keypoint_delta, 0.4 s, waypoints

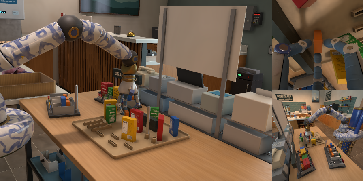R -22 431 1254, -1 100 0, -95 -1 31, 30, tips 0 -23 146, 20 12 147, -20 12 147. Base. Camera 491, 1 25 97, 100 -5 0

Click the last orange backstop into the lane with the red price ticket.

R500500499488500506512500498t500506500i493496500m506496499 B500500500
